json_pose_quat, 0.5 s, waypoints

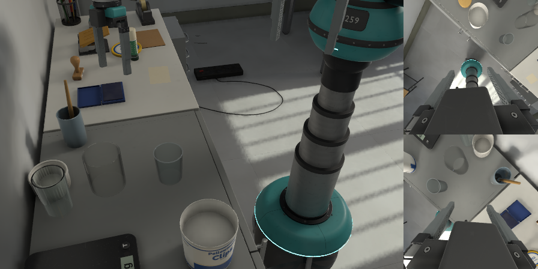R 396 -457 229, 18 11 -98, -14 -98 -14, 80. L 401 -22 410, 0 0 -100, 0 -100 0, 80. Camera 961 126 686, -65 -39 -65, -51 86 0
{"right": {"position": [0.396, -0.457, 0.229], "rotation": [0.063, -0.992, 0.074, -0.085], "gripper": 0.080}, "left": {"position": [0.401, -0.022, 0.410], "rotation": [0.000, 1.000, 0.001, 0.000], "gripper": 0.080}}

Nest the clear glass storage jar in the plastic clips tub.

{"right": {"position": [0.496, -0.394, 0.231], "rotation": [0.001, -0.992, 0.002, -0.124]}}
